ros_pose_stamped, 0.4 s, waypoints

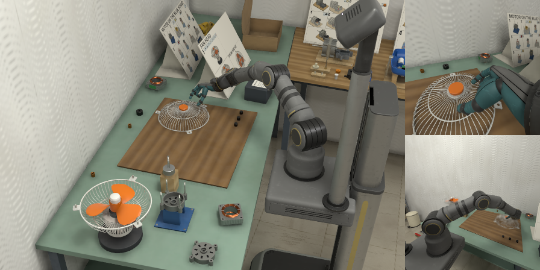R 576 -370 93, 48 48 -74, 71 -71 0, 37, tips 12 5 105, 13 73 106, 5 36 62. Base. Camera 60 1478 1297, 20 -78 -59, -97 -25 -1
pose: {position: {x: 0.5761, y: -0.3700, z: 0.0928}, orientation: {x: -0.861, y: -0.356, z: -0.335, w: 0.138}}
gripper: {position: 0.0371}
thumb: {thumb_x: 0.0122, thumb_y: 0.0051, thumb_z: 0.1049}
index: {index_x: 0.0127, index_y: 0.0734, index_z: 0.1056}
middle: {middle_x: 0.0048, middle_y: 0.0362, middle_z: 0.0619}
base: {forward: 0.0000, left: 0.0000, turn_left: 0.000}

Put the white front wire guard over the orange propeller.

pose: {position: {x: 0.6053, y: -0.3632, z: 0.0820}, orientation: {x: -0.861, y: -0.357, z: -0.335, w: 0.138}}
gripper: {position: 0.0372}
thumb: {thumb_x: 0.0124, thumb_y: 0.0050, thumb_z: 0.1049}
index: {index_x: 0.0127, index_y: 0.0736, index_z: 0.1055}
middle: {middle_x: 0.0052, middle_y: 0.0362, middle_z: 0.0611}
